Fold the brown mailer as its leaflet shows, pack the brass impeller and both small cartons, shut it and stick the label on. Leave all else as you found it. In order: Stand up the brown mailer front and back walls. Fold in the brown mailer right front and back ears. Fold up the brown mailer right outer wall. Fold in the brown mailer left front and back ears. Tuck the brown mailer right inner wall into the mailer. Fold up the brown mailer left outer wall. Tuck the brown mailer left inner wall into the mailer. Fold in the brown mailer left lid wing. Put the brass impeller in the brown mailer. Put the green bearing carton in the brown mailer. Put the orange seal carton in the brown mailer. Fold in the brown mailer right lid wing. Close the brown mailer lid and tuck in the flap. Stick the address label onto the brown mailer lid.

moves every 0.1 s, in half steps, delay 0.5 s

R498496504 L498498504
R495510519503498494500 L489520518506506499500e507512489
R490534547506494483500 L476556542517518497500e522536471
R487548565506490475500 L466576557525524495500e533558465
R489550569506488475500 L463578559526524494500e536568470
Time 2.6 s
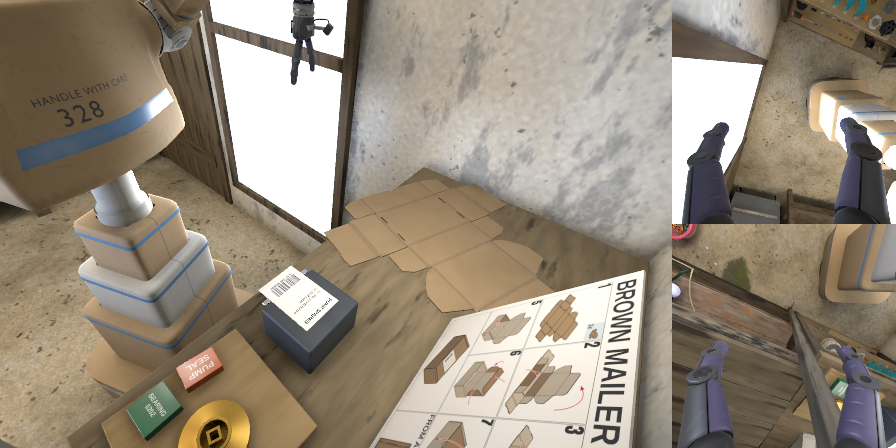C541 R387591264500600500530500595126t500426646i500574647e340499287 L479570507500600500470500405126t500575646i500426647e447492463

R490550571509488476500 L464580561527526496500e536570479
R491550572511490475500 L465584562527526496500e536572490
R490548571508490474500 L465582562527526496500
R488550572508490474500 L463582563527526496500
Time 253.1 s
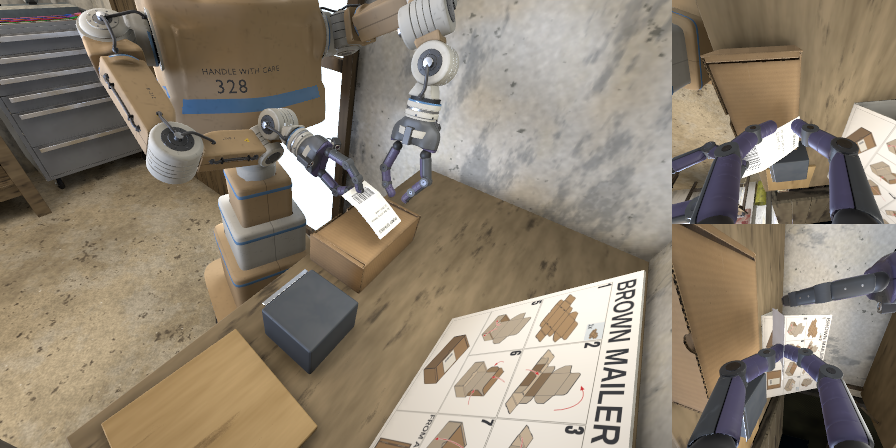C541 R515589381574526438520404483000t500494645i500504645e426577387 L537589380489597477576493435016t500517646i500484647e548513452

R493496504
hold
hold
R495516503 L488504491
R495534503e480526505 L477512481
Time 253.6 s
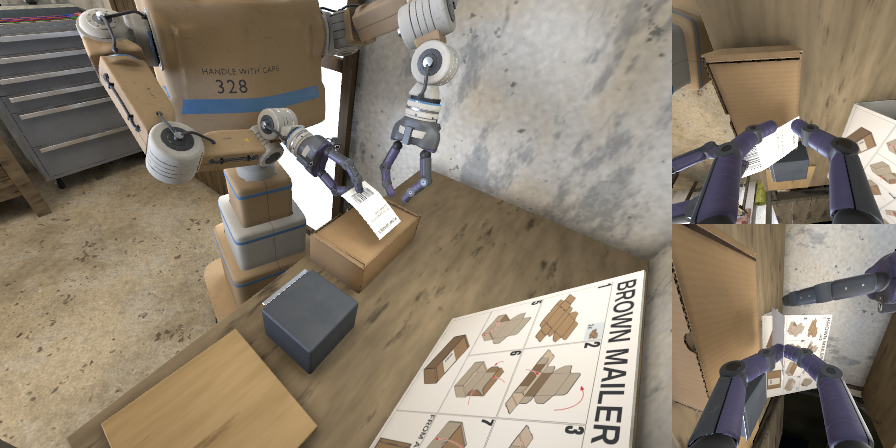C541 R515589381574526438520404483000t500494645i500504645e426577387 L537589380489597477576493435016t500517646i500484647e548513452

R494538501 L473516477
R495534503 L474514476
R493532504 L475514477
R494526506 L476516479
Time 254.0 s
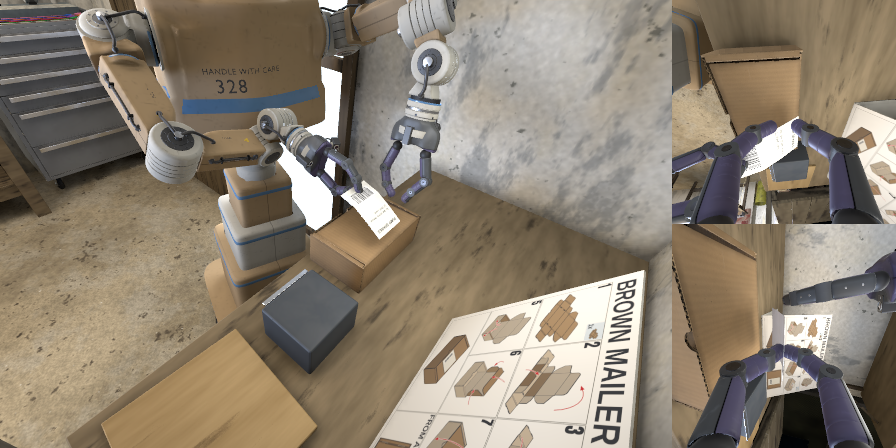C541 R515590381574526438520404483000t500494645i500504645e425578388 L536589379489597477576493435016t500517646i500484647e547513451

R496514505 L479518480
L482524485
L489536493
L495546499
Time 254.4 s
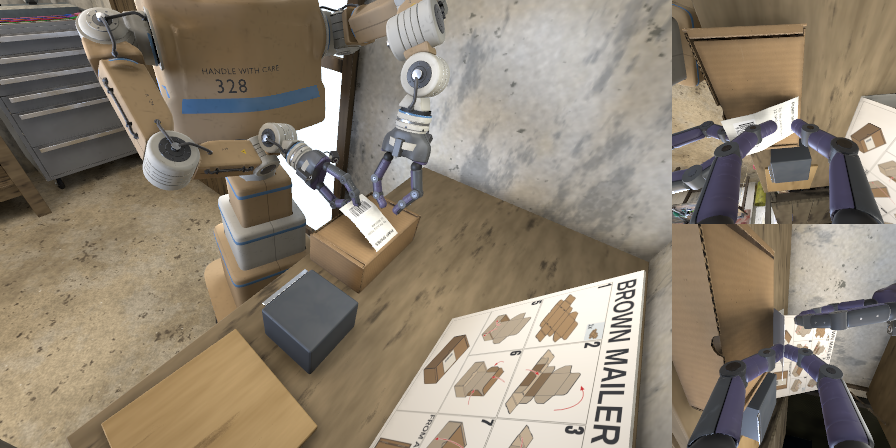C541 R514599381573526437520403483000t500494645i500504645e421584389 L531593374489597477576493435016t500517646i500484647e541516445

L498542501
L499530503
L498520504i500496502
Li500494502
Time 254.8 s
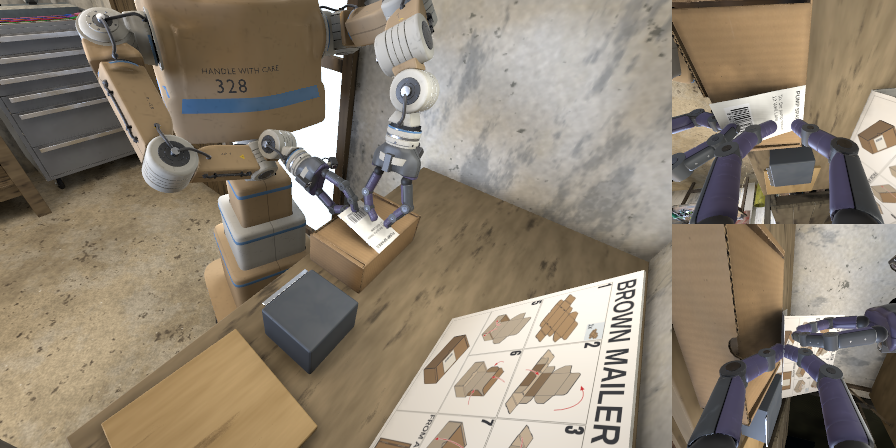C541 R514601381574526438520404483000t500494645i500504645e421585390 L528600370489597477576493435016t500517646i500484647e537521441

Li500493503
Lt500502501i500492503
Rt500522487i500470480 Li500491503
Rt500508496i500489495 Li500490503
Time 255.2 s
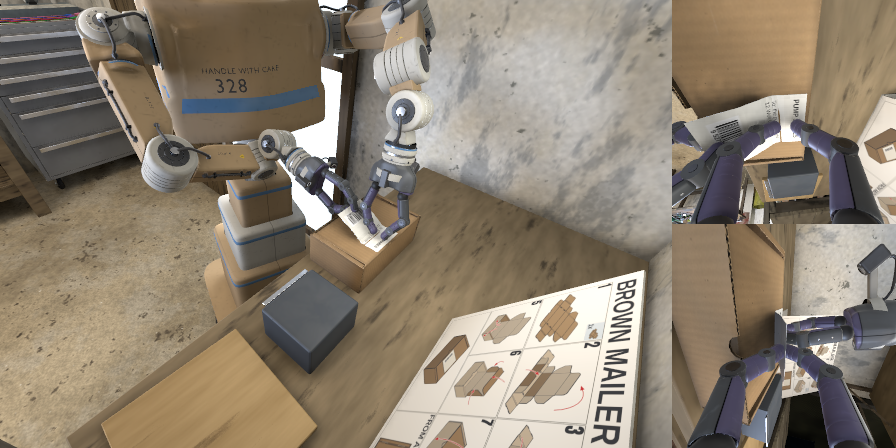C541 R514601381574526438520404483000t500494645i500504645e420585390 L528605369490597476576492435010t500515645i500489645e538525441

Rt500499500i500501500 Li500489504
Rt500497500i500503500 Lt500503502i500488504
Rt500495500i500504500 Li500488504
Rt500489501i500511500 Li500487505
Rt500487501 Lt500504502i500486505
